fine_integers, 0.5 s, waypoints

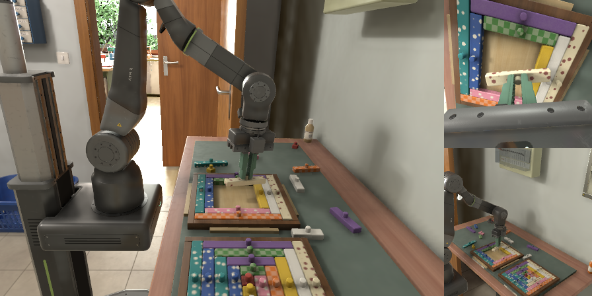R 431 -97 92, -6 0 -100, 95 30 -6, 10. Base. Camera 326 -776 427, 5 93 -36, 100 -4 4
43072,-9712,9223,-18271,-24925,623,1010,0,0,0

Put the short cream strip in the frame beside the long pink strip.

40371,-16138,8236,-21755,-21813,867,814,2,-3,0
